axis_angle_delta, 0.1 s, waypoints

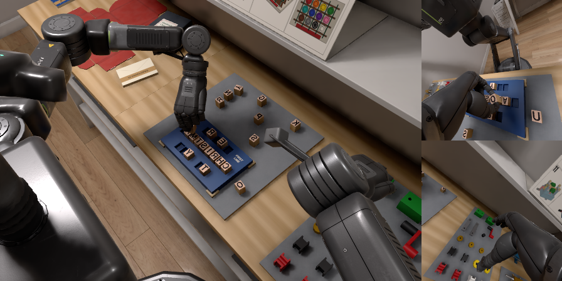R 434 -210 1031, 0 0 -100, 100 0 0, 96, tips 15 -12 123, 21 106 124, 4 106 125, -13 107 122, -28 104 102. L 409 237 866, 1 0 -100, 83 56 1, 9, tips 15 -29 124, 15 -62 125, 7 -45 63, -10 -43 56, -22 -42 51. Base. Camera 115 -338 1612, 32 52 -79, 77 -63 -11

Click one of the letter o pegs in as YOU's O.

right position: 0.0 0.0 0.0; rotation: 0.38 -0.92 0.02 0.1
left position: -1.4 -1.1 0.1; rotation: 0.01 0.04 -1.00 13.2; gripper: 0.0; thumb: 0.0 -0.8 -0.2; index: 0.1 0.8 -0.2; middle: 0.0 0.1 0.1; ring: 0.0 0.0 0.0; little: 0.1 0.0 0.1
base: 0.0 0.0 0.0
